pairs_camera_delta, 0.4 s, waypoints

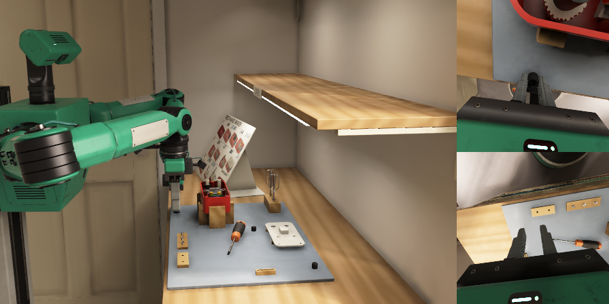R -132 128 1275, 1 98 22, -11 -21 97, 27. L -177 187 1732, 0 98 22, 11 21 -97, 19. Base. Camera 577, -1 -98 -21

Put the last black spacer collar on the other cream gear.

L: position x=+25 y=-84 z=-15 rotation rx=-0.1 ry=+0.0 rz=-0.1 grip=-19
